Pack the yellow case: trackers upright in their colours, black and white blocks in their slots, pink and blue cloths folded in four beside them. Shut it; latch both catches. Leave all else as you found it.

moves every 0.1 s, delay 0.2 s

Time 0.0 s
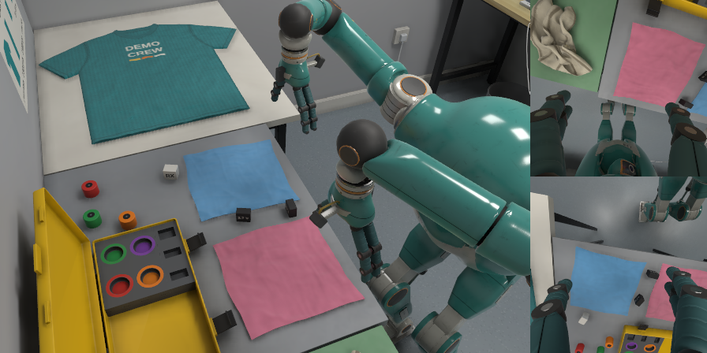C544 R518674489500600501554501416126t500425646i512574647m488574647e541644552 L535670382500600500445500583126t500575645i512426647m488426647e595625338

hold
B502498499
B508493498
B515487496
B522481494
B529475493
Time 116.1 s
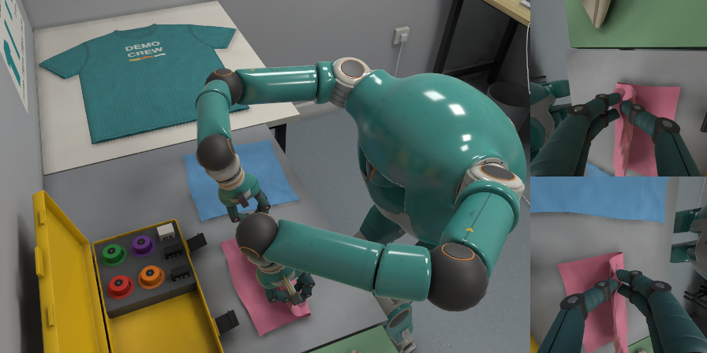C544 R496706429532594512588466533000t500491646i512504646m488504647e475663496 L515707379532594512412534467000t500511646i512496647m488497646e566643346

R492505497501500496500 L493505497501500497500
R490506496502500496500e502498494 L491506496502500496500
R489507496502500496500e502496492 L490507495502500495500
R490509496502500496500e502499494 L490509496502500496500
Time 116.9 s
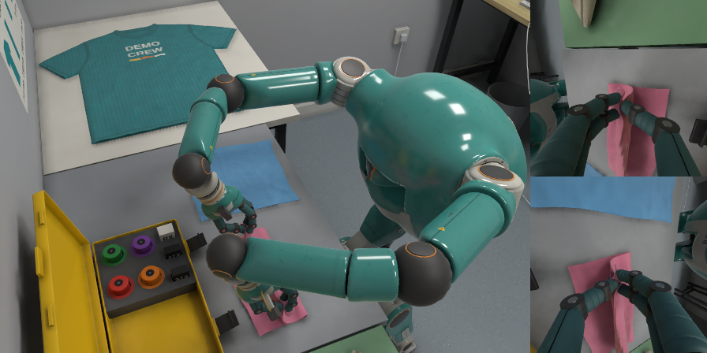C544 R489712426543589516583454531000t500491646i512504646m488504648e477665491 L508712377543589516417546469000t500511646i512496647m488497646e556650352

R495512498501500496500 L495512498501500497500
R497512499501500497500 L497512498501499497500
R498510499501500498500 L498509499501500498500
R498508500501500498500 L499507499501500498500
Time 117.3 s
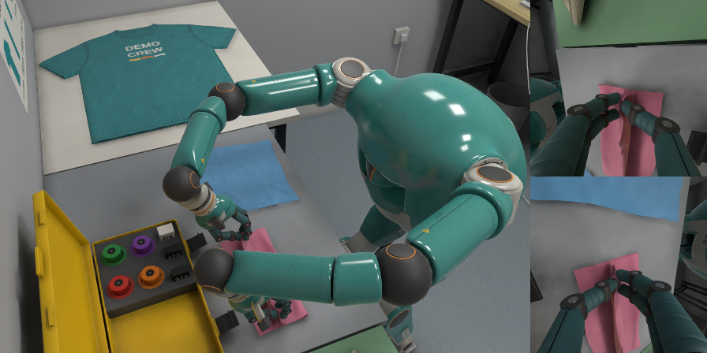C544 R488718425548586518580449531000t500492646i512504646m488504648e477669488 L506718376548586518420551469000t500511646i512496648m488497646e552655355

R499505500 L499505499
hold
L500501500500500500500
hold
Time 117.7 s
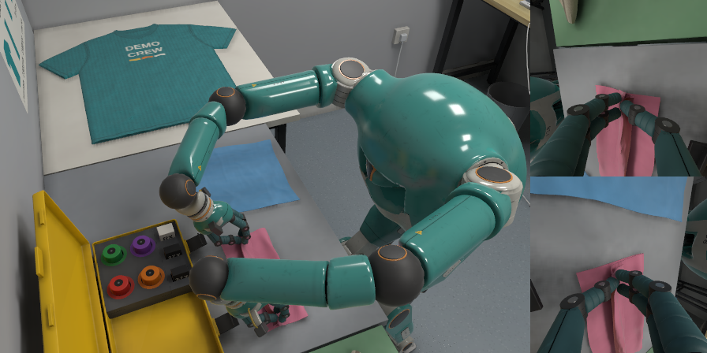C544 R487720425550585519579447530000t500492646i512504646m488505648e478670487 L506720376549585519421553470000t500511646i512496648m488497646e550657356

L500500500
Ri500488494m500485492 Lt500482491i500515492
R499500500500500501500t500511494i500495497m500492495 L500499500499500501500t500489494i500508495m500505496
R499500500499500502500t500497498i500507499m500506498 L499500499499500502500t500501498i500494498m500492499
R498500499498500504500t500487499i500516500m500515499 L498500499499500504500t500510500i500485499m500483500
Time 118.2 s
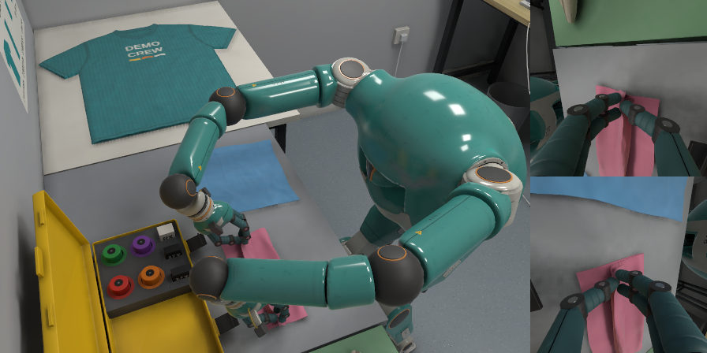C544 R487720425549585519580447530000t500492646i512504646m488505647e478670487 L506720376549585519420552470000t500511646i512495647m488497646e551657356

R497500499498500506500t500485501i500517501m500517500 L498500499498500506500t500512501i500483500m500483501
R497499499497500507500t500489501 L497499499497500508500
R497499499497500508500i500505501m500505501 L497500499497500508500t500504500i500494500
R497499499497500508500t500499500m500501500 L496500499497500508500i500499500m500499500
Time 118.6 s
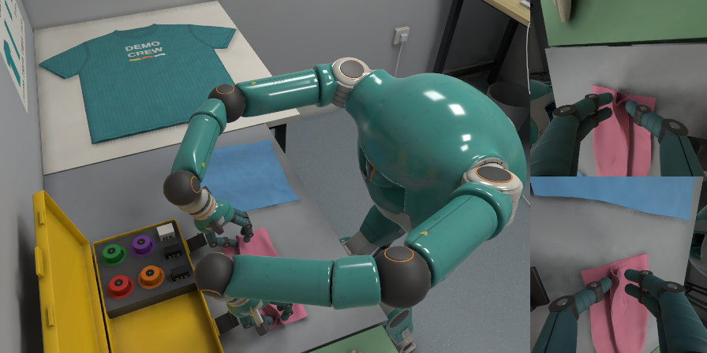C544 R486720424542589516584455532024t500479645i512520646m488520646e477668489 L504720375541590516416544468024t500521646i512480646m488480646e553655353

R497500498497500508500 L496500499497500508500
R497500498497500507500 L497500499497500507500
R497500499498500506500 L498499499498500506500
R498500499498500505500 L498500499498500505500
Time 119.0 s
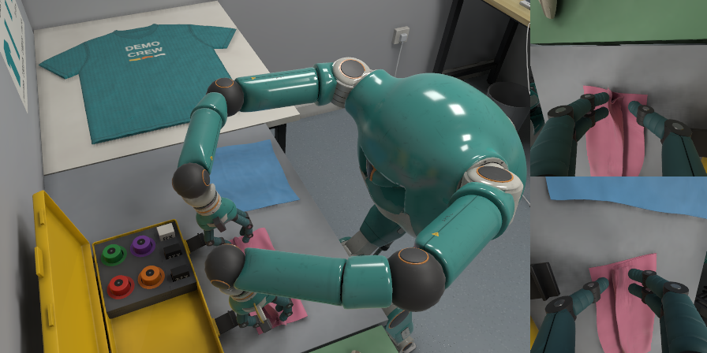C544 R484720424531594512588467534027t500477645i512521647m488521646e476666492 L503721374531594512412533466026t500522645i512479646m488479646e557652351

R498500500499500503500 L499500499499500503500
R499500500 L499500500499500501500
hold
L500501500
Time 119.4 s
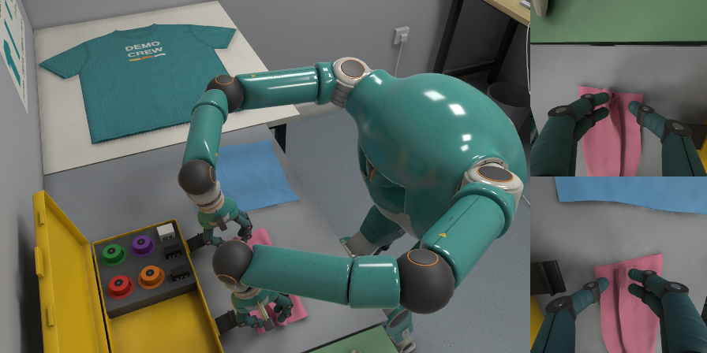C544 R483720424526596510590472534026t500477645i512521647m488521646e476665493 L502720374526596510410528466026t500522645i512479646m488479646e558651349

hold
hold
hold
R501500500499500502500 L501500501500500501500e502495500
R501501500498500503500 L501501501499500503500
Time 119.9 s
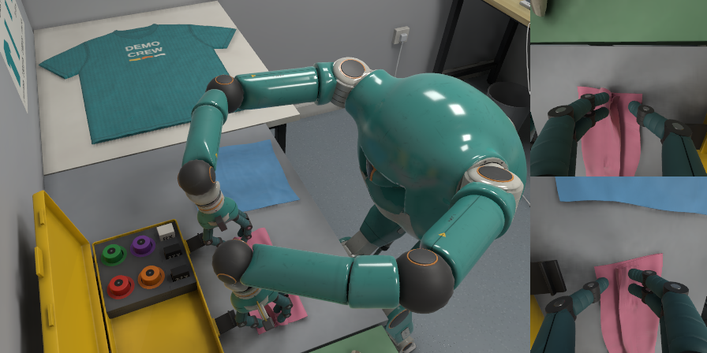C544 R483720423526596510590472534026t500477645i512521647m488521646e476665493 L502721374526596510410528466026t500522645i512479646m488479646e558651349

R502502501498500505500 L502501501498500505500
R503502501498500506500 L503503501498500507500
R503503500497500507500 L504503502497500507500
R503503500497500508500 L503503502497500507500
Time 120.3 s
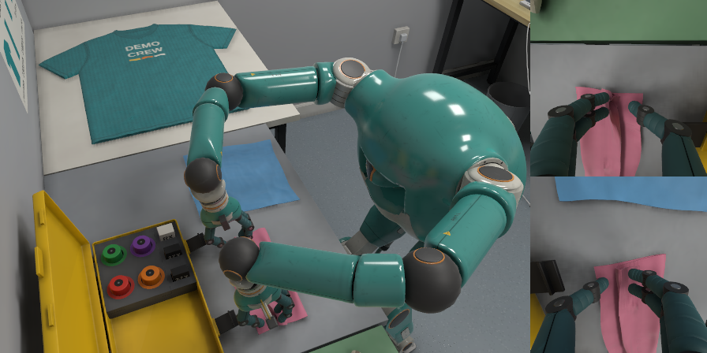C544 R484721424520598507591479535026t500477645i512521647m488521646e476665495 L503721375519598507408520465026t500522645i512479646m488479646e562649347

R503503501497500508500 L503503503497500508500
R503503500497500507500 L503503502497500507500
R502502500498500505500 L502502502498500505500
R501501500499500503500 L501501501499500503500
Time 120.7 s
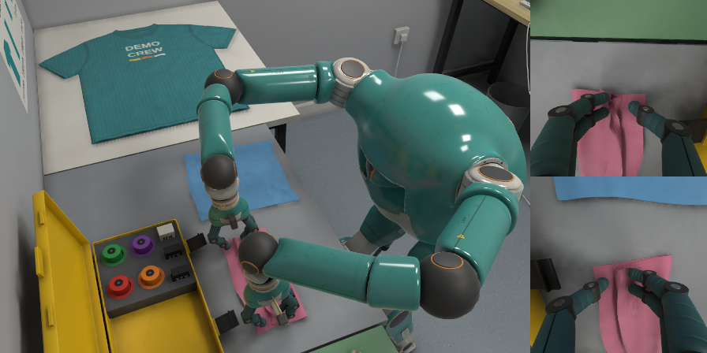C544 R485723424508600503593492535026t500477645i512521647m488521646e475664497 L504723375508600503407508465026t500522645i512479646m488479646e566647345

R500501500 L501501501500500502500
hold
L500500500
hold
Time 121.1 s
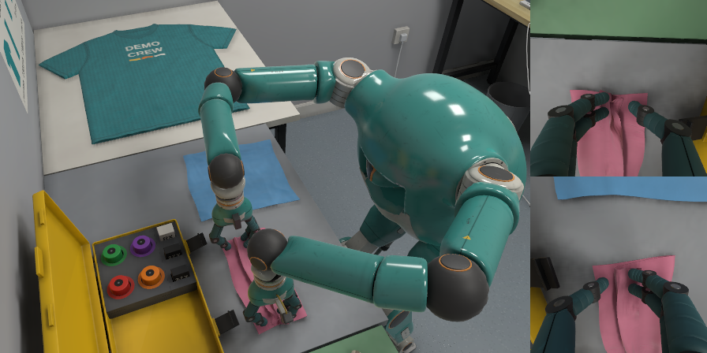C544 R485723424505600502593495535026t500477645i512521647m488521646e475664498 L504723376505600502407505465026t500522645i512479646m488479646e568647344

hold
Ri500500499
Rt500505500i500494500m500496500 Lt500496500i500504500m500504500
Ri500495500
Rt500505500i500495500m500496500 Lt500496500i500504500m500504500
Rt500505500i500495500m500495500 Lt500496500i500504500m500504500
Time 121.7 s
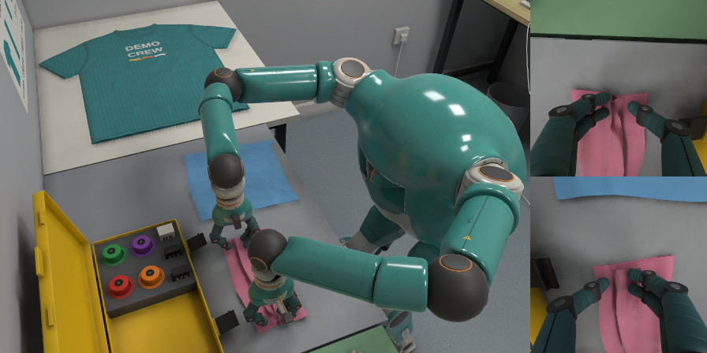C544 R485723424505600502593494535020t500481645i512518647m488518646e475664498 L504723376505600502407505465021t500519645i512482646m488482646e568647344

Rt500505500i500495500 Lt500496500i500504500m500504500
Rt500505500i500495500m500495500 Lt500496500i500504500m500504500
Rt500505500i500495500m500495500 Lt500496500i500504500m500504500
Rt500505500i500495500m500495500 Lt500496500i500504500m500504500
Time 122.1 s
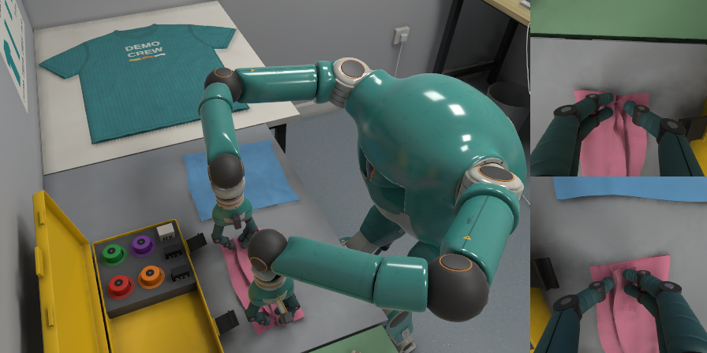C544 R485723424505600502593494536009t500487645i512513647m488513646e475664498 L504723376505600502407505465012t500515645i512486646m488486646e568647344

Rt500505500i500495500m500495500 Lt500496500i500504500m500504500
Rt500505500i500494500m500495500 Lt500496500i500504500m500505500
Rt500505500i500494500m500495500 Lt500495500i500504500m500505500
Rt500506500i500493499m500495500 Lt500495500i500504500m500505500
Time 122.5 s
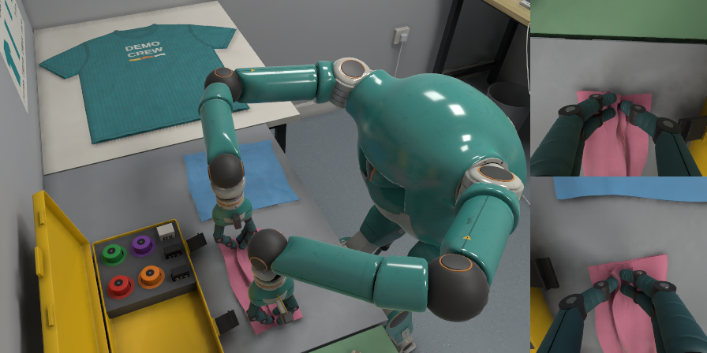C544 R485723424505600502593494536000t500492646i512508647m488508647e475664498 L504723376505600502407505465003t500510645i512490646m488490647e568647344

Rt500506499i500492499m500494500 Lt500495500i500505500m500505500
Rt500503498i500496498m500496499 Lt500494500i500505500m500506500
Rt500511495i500490496m500492496 Lt500498499i500506499m500507499
Rt500517492i500485494m500488494 Li500507499
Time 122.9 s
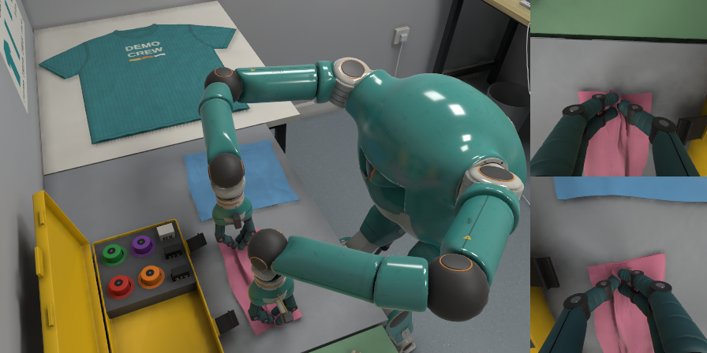C544 R485723424505600502593494536000t500492647i512507649m488506648e475663498 L504723376505600502407505465000t500509647i512492648m488493648e568647344

Rt500522488i500482491m500485492 Lt500491496i500506497m500507497
Rt500521489 Lt500484493i500510495m500510495
Lt500478489i500514492m500515492
Lt500478489m500516492
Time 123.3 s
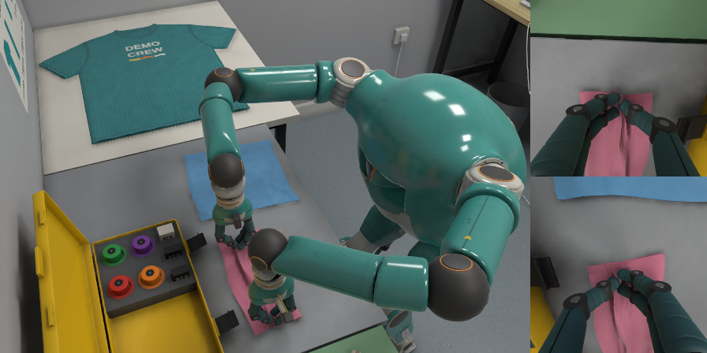C544 R485723424505600502593494536000t500493646i512506648m488504647e475663498 L504723376505600502407505465000t500508647i512494647m488495648e568647344

Li500515493
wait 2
R500499501500500501500 L501499500499500501500
R501497501500500502500 L501497500
R502493501499500502500 L502493500499500502500
R503489502499500502500 L503489501499500503500
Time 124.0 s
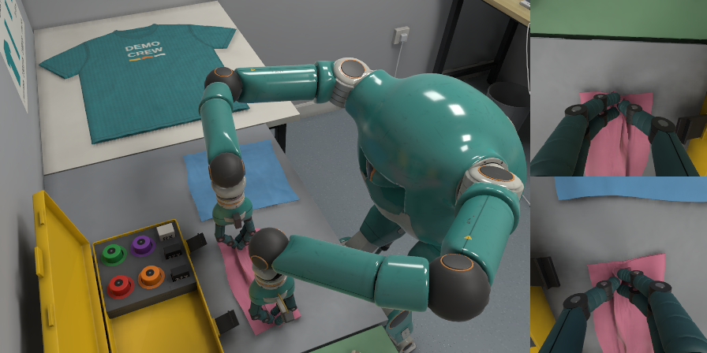C544 R485722424504600502593496536000t500494646i512506648m488504647e475663498 L504722376504600501407504465000t500508647i512494647m488495648e568646344

R506486503499500502500 L505486502499500503500
R508486503499500502500 L507485502
R509486504 L509486503
R510487504 L511488504500500500500
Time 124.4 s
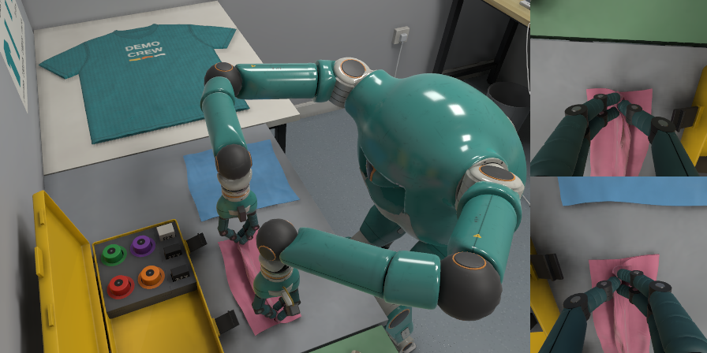C544 R488717425501600500593499536000t500494646i512506648m488504646e475660499 L506717377500600500407500465000t500508647i512494647m488495648e572644342

R512489505 L512489505
R514490506e501490502 L513490505e505497499
R514491506 L514492505e510492498
R514493506 L515493505500500500500
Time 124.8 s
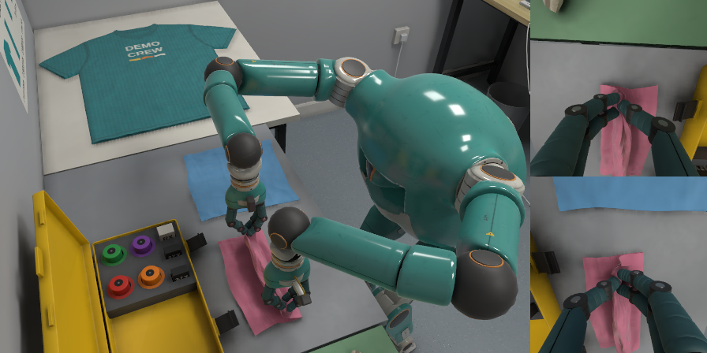C544 R493711427500600500593500536000t500494646i512506648m488504646e476656501 L511712379500600500406500465000t500508647i512494647m488495648e576641341

R513495505 L514494505
R512496505 L512496504
R508497504 L508497503
R505498502 L505498502
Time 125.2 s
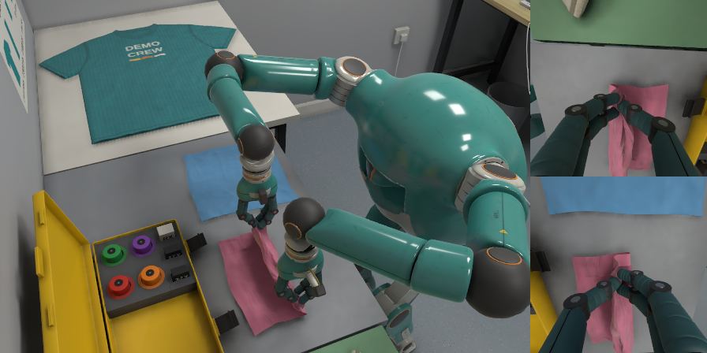C544 R499709429500600500593500536000t500494646i512506648m488504646e476654501 L517709381500600500406500465000t500508647i512494647m488495648e580639340

L502499501
hold
R500500500
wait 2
R502500501 L502500500
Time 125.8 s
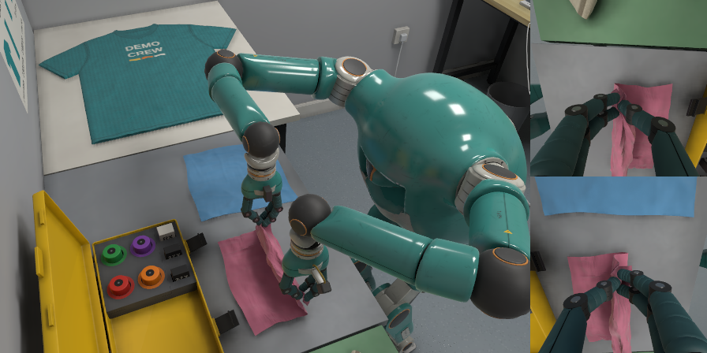C544 R500708430500600500593500536000t500494646i512506648m488504646e476654501 L519708381500600500406500465000t500508647i512494647m488495648e581638340

R504499502 L504500501
R507499503 L507499503
R509499504 L510499504
R512499505 L513499504
R515499506 L515499505
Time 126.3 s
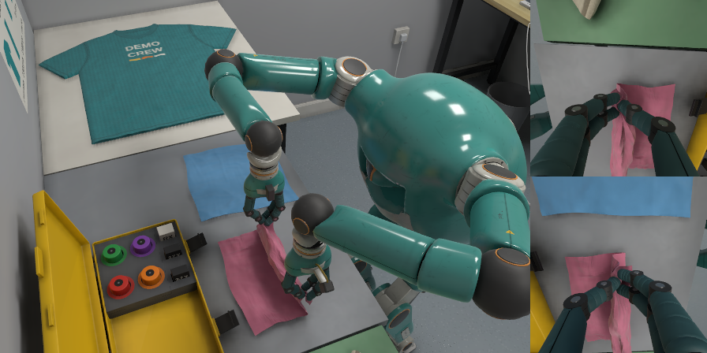C544 R502708431500600500593500536000t500494646i512506648m488504646e476653502 L521708382500600500406500465000t500508647i512494647m488495648e583638339

R516500507 L515500506
R516501507 L515501506
R516502506 L515502506
R516503506 L515503505
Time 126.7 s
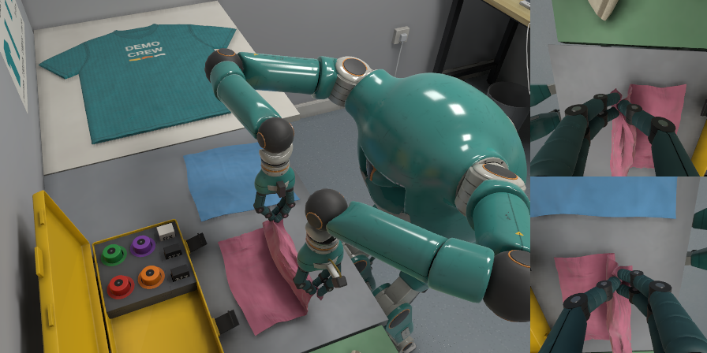C544 R509708433500600500593500536000t500494646i512506648m488504646e476653501 L527708385500600500406500465000t500508647i512494647m488495648e586638338

R515504506 L515504505
R514505506 L515505506
R514507506 L514506506
R514508506 L514508505e506499499
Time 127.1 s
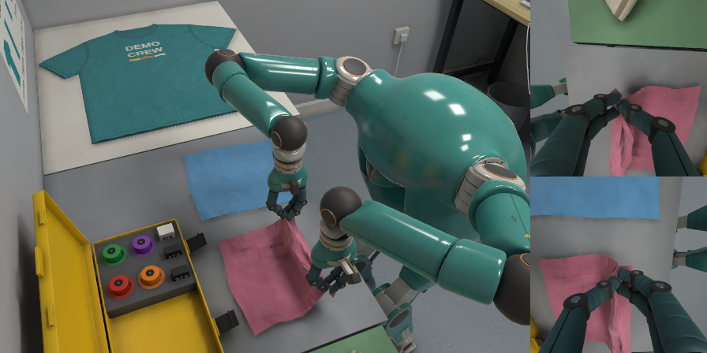C544 R515709436500600500593500536000t500494646i512506648m488504646e476653500 L534710387500600500406500465000t500508647i512494647m488495648e589638337

R513510506 L513510504
R511511505 L512510504
R510512504 L510512504
R508513504 L508513503
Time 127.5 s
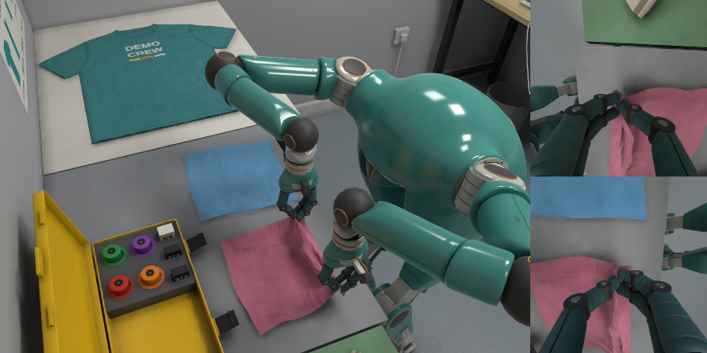C544 R521713438500600500593500536000t500494646i512506648m488504646e476655499 L540713389500600500406500465000t500508647i512494647m488495648e591639336

R506512503 L506512502
R504511502e500502499 L504511501
R502508501 L503508501
R501505501 L501505500
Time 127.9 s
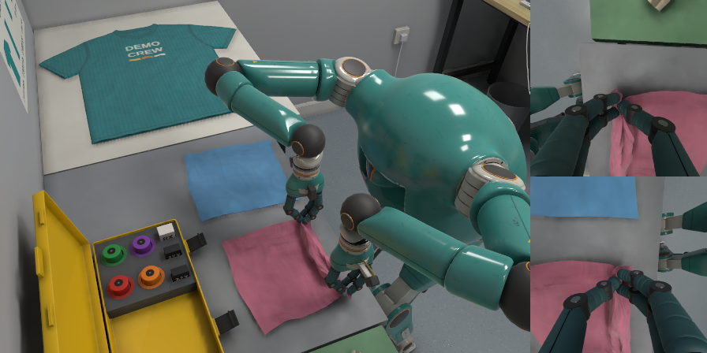C544 R525718440500600500593500536000t500494646i512506648m488504646e476657497 L543719390500600500406500465000t500508647i512494647m488495648e591641336

hold
hold
hold
Rt500517491i500485493m500489495 Lt500482491i500512494m500513493
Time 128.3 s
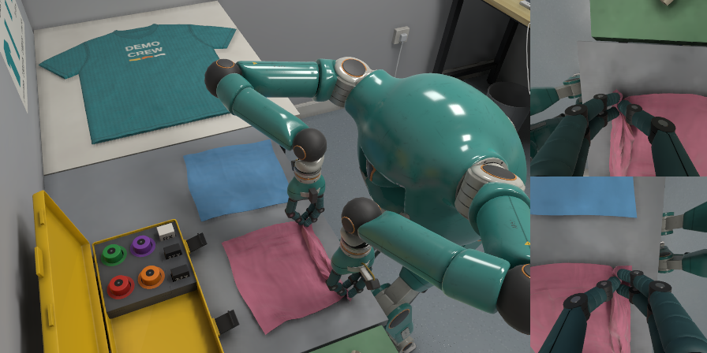C544 R525720440500600500593500536000t500494646i512506648m488504646e476657497 L544720391500600500406500465000t500508647i512494647m488495648e591641336

Rt500504496i500497497m500501498 Lt500495495i500501497m500501496
Rt500489499i500511499m500514500 Lt500510498i500488499m500488498
Rt500484499i500516499m500518500 Lt500515500i500484500m500484500
Rt500483500i500516500m500517501 Lt500516501i500485501m500485501
Rt500491500i500509500m500509500 Lt500508501i500492501m500492501
Ri500503500m500503500
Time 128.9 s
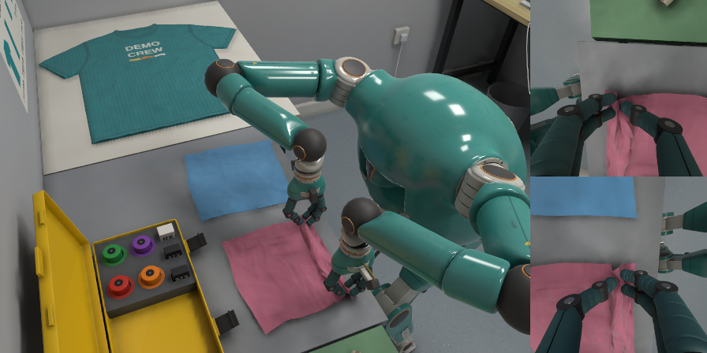C544 R525720440500600500593500536017t500482645i512517647m488517646e476657497 L544720390500600500406500465018t500518645i512483646m488483646e591641336

hold
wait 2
R500498499 L500499500
R499496499 L499496500
R498493499 L498492499
